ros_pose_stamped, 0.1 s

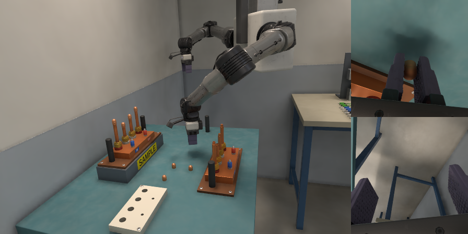R 309 -399 323, 0 0 -100, 0 -100 0, 94. L 439 192 72, 0 0 -100, -15 -99 0, 16. Base. Camera 675 1198 519, -16 -94 -30, -98 19 -8
right_pose: {position: {x: 0.3086, y: -0.3989, z: 0.3230}, orientation: {x: -1.000, y: 0.000, z: 0.000, w: 0.000}}
right_gripper: {position: 0.0940}
left_pose: {position: {x: 0.4386, y: 0.1917, z: 0.0719}, orientation: {x: 0.997, y: -0.074, z: 0.003, w: 0.001}}
left_gripper: {position: 0.0165}
base: {forward: 0.0000, left: 0.0000, turn_left: 0.000}

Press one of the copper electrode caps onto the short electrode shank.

right_pose: {position: {x: 0.3083, y: -0.3986, z: 0.3228}, orientation: {x: -1.000, y: 0.000, z: 0.000, w: 0.000}}
left_pose: {position: {x: 0.4276, y: 0.2313, z: 0.1189}, orientation: {x: 0.999, y: -0.052, z: 0.003, w: 0.001}}
left_gripper: {position: 0.0000}
base: {forward: 0.0001, left: -0.0001, turn_left: 0.000}
